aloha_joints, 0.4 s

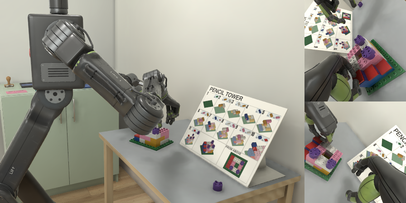R joints 46 31 -69 116 33 -71 38, 418 -17 140, 0 0 -100, 79 61 0, 46, tips 15 16 124, 24 77 125, 7 77 125, -10 41 66, -21 39 60. L joints 10 48 -36 117 39 -54 -12, 400 186 69, 16 12 -98, -60 80 0, 0, tips 18 -36 106, 19 -57 107, 6 -44 74, -10 -40 66, -21 -39 60. Torso joints 472. Base. Camera 68 -1175 549, 24 94 -26, 97 -24 3
[0.177, 0.835, -0.632, 2.049, 0.683, -0.950, -0.201, 0.00, 0.018, -0.036, 0.106, 0.019, -0.057, 0.107, 0.006, -0.044, 0.074, -0.010, -0.040, 0.066, -0.021, -0.039, 0.060, 0.807, 0.546, -1.203, 2.024, 0.568, -1.242, 0.669, 0.48, 0.015, 0.016, 0.124, 0.024, 0.077, 0.125, 0.007, 0.077, 0.125, -0.010, 0.041, 0.066, -0.021, 0.039, 0.060, 0.472, 0.000, 0.000, 0.000]

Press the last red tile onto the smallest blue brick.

[0.168, 0.822, -0.644, 2.020, 0.663, -0.944, -0.202, 0.04, 0.018, -0.034, 0.107, 0.018, -0.061, 0.110, 0.006, -0.044, 0.074, -0.010, -0.040, 0.066, -0.021, -0.039, 0.060, 0.809, 0.544, -1.202, 2.019, 0.571, -1.241, 0.667, 0.47, 0.015, 0.016, 0.124, 0.024, 0.077, 0.125, 0.007, 0.077, 0.125, -0.010, 0.041, 0.065, -0.021, 0.039, 0.060, 0.472, 0.000, 0.000, 0.000]
